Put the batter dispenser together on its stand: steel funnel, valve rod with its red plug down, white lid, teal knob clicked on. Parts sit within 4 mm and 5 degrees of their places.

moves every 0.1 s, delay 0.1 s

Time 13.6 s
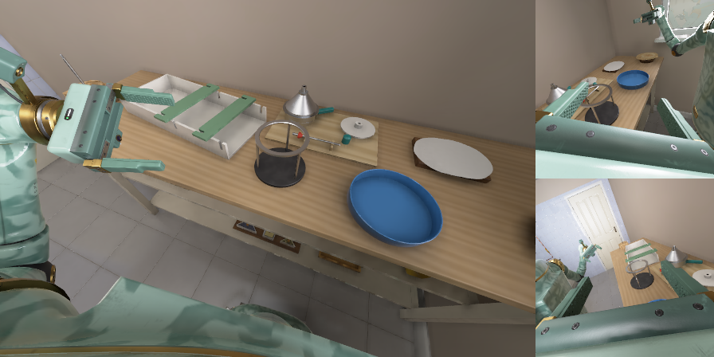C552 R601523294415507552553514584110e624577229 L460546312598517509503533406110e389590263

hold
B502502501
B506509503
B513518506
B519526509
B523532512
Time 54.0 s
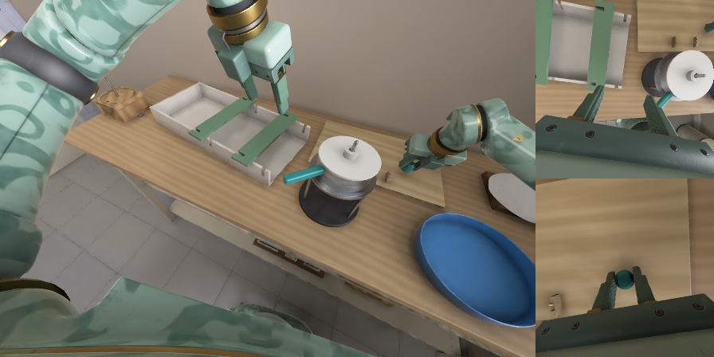C552 R606602344510594532595500470027e623555257 L501546333522594526577500436064e424527321

R473456490500491500500
R463456487499488500500
R457458485499486500500
R454459484500485500500
R454459484500485500500
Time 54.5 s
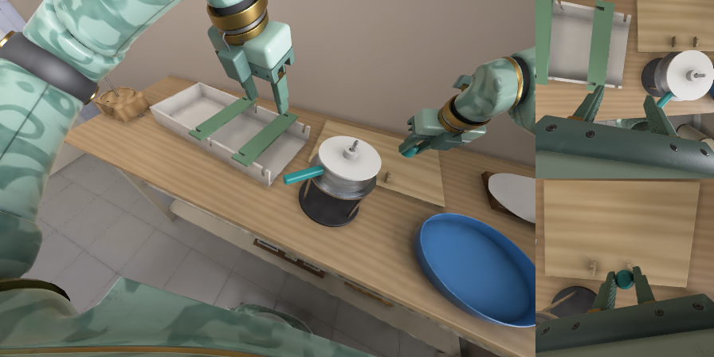C552 R587578337504594534600500491027e624543260 L501546333522594526577500436064e424527321

R454459484499485500500
R453459484499485500500
R453459483500485501500
R453461483500486501500
R453469483499488501500
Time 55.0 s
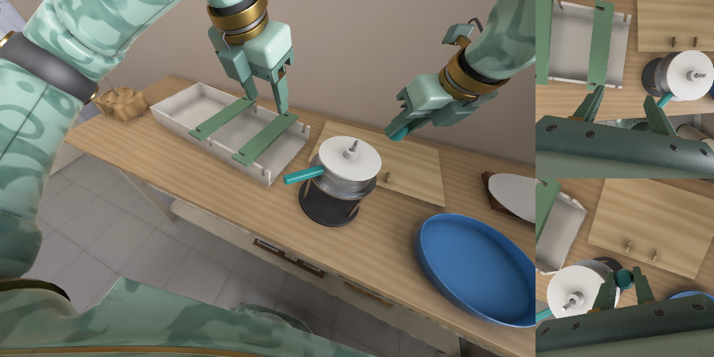C552 R564558329495594534599500516027e619531267 L501546333522594526577500436064e424527321

R453479483499492500500
R457492484500495500500e479495520
R464501487
R477506492
R488506495
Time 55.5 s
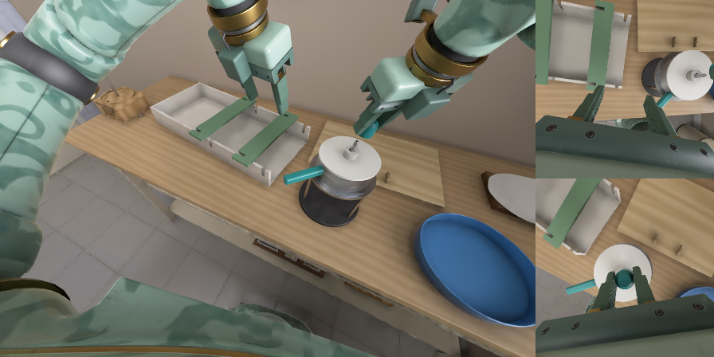C552 R545553322492594533597499525027e611528275 L501547333522594526577500436064e424527321

hold
R499501499
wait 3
R500500499
R500501499
R500503499
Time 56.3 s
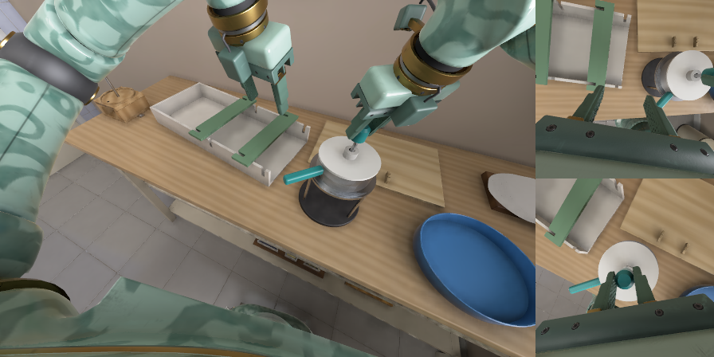C552 R543555321492594533597500525027e610529276 L501547333522594526577500436064e424527321

R501505499
R500505499
R500505499
R500505499
R500505500
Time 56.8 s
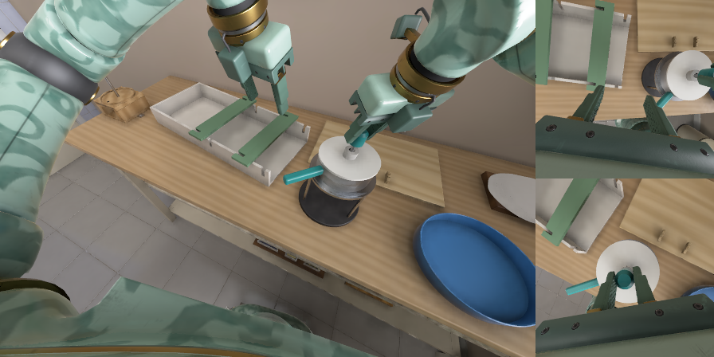C552 R543558321492594533597500525027e610531276 L501547333522594526577500436064e424527321

R500505500
R499504500
R500504499
R500504499
R500506500
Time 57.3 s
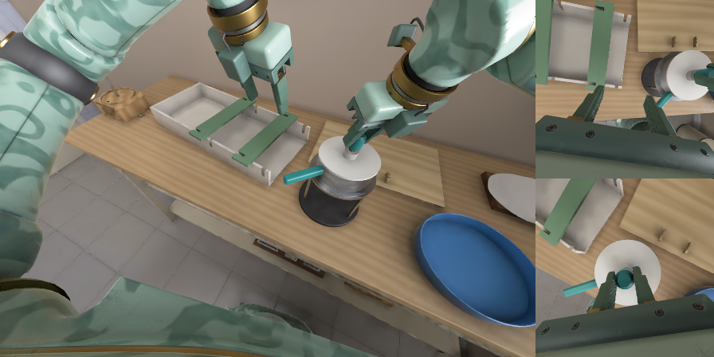C552 R544560321492594533597500525027e611532276 L501547333522594526577500436064e424527321

R500507500
R500509500
R500510500
R500512500
R500514501
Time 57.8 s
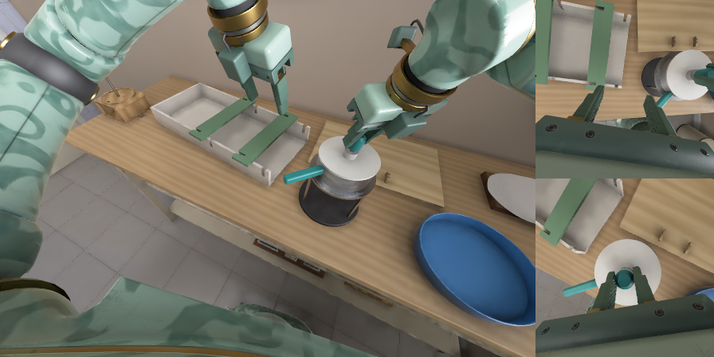C552 R544560321492594534597500525027e611533276 L501547333522594526577500436064e424527321

R500500501499500500500
hold
hold
hold
hold
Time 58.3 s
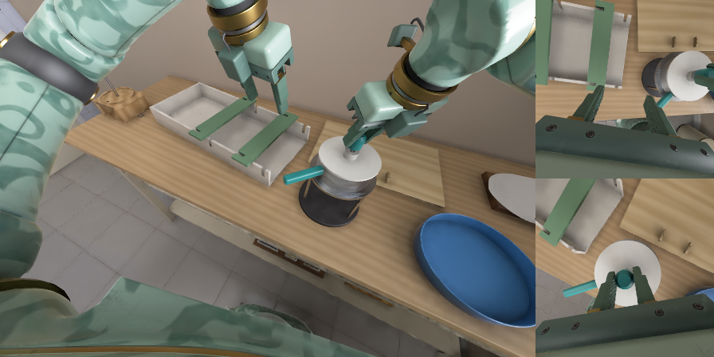C552 R543560321492594533597500525027e611532276 L501546333522594526577500436064e424527321

hold
R500500500499500500533
hold
R500500499500500500500
hold
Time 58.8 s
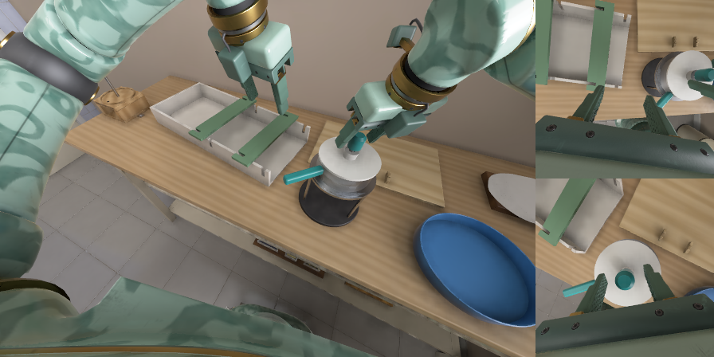C552 R543560321492594532597500525060e610532276 L501546333522594526577500436064e424527321

R500497499
R500492499
R500485496
R501478490
R503474482
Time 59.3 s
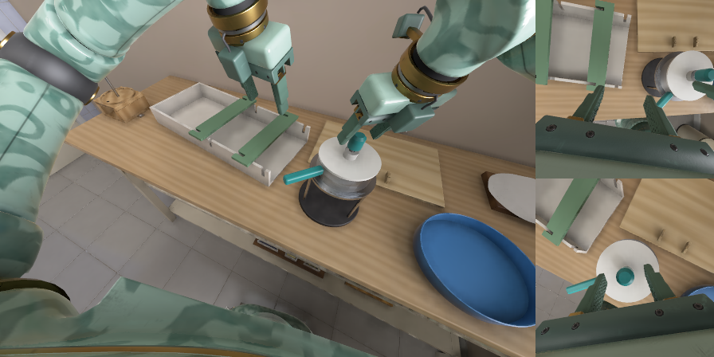C552 R544556320492594533597500524060e610530276 L501547333522594526577500436064e424527321

R504472471
R505474464
R506476461
R505480465
R504486474
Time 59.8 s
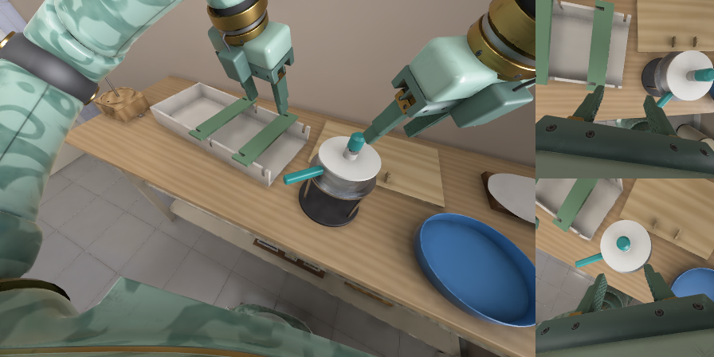C552 R546543304492594533597500524060e614522271 L501547333522594526577500436064e424527321

R502492484
hold
R500499498
hold
hold
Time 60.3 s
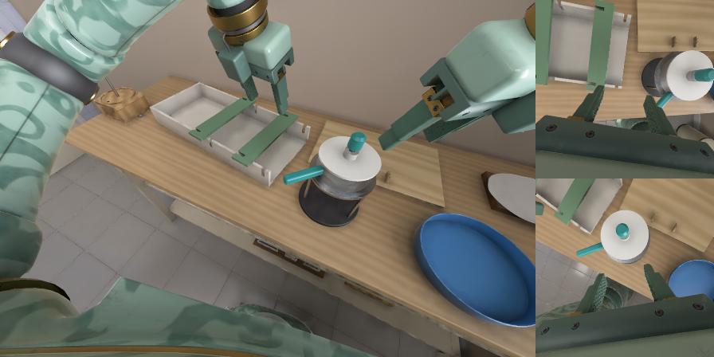C552 R547540299492594533597500524060e616519268 L501547333522594526577500436064e424527321

hold
hold
hold
hold
hold
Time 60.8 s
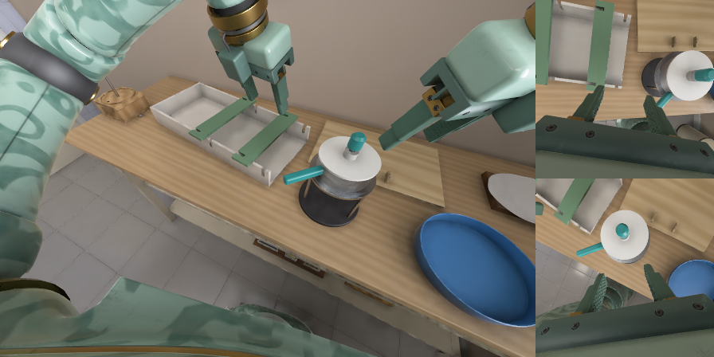C552 R547540299492594533597500524060e616519268 L501547333522594526577500436064e424527321

done
